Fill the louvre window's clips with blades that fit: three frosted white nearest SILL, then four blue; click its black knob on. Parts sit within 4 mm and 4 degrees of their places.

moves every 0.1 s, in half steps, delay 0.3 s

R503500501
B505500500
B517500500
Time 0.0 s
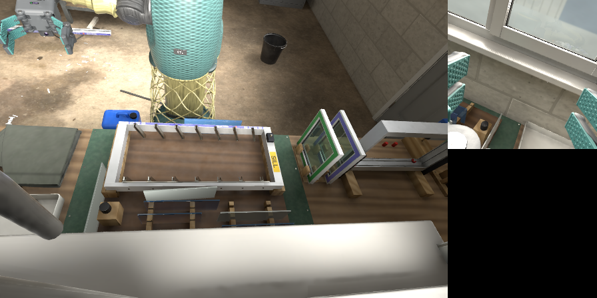C555 R399595379527514405404496473112e289611505

B528500500
R500504489 B531500500
B523500500
hold
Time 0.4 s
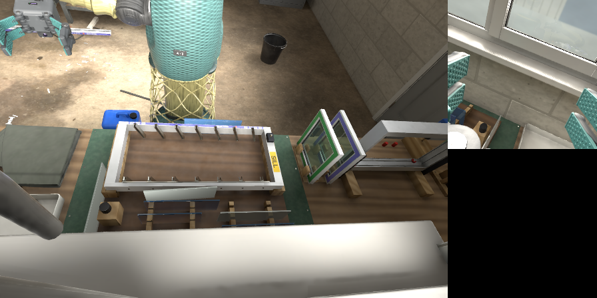C555 R399595373527514405404496473112e289611498

hold
hold
hold
hold
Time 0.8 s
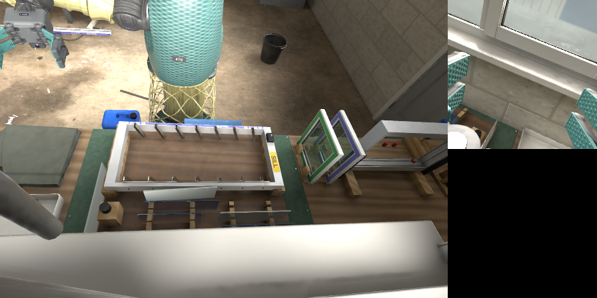C555 R399595367527514405404496473112e289611493

hold
hold
hold
hold
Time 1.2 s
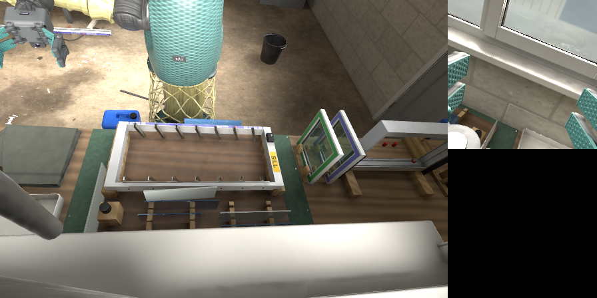C555 R399595367527514405404496473112e289611492

hold
R504512494504502500460
R509530486509502501460
R516554470518504502460
